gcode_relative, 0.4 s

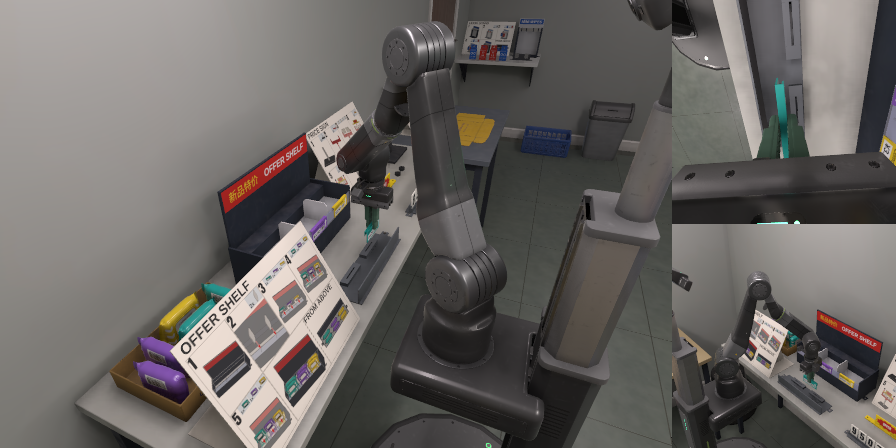R 364 -280 123, 0 -1 -100, 100 -2 0, 8. Base. Camera 4 684 784, 37 -75 -54, -91 -42 -4

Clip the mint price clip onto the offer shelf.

G91 G1 X50.0 Y80.8 Z6.1 A0.0 B0.0 C0.0 S0.0
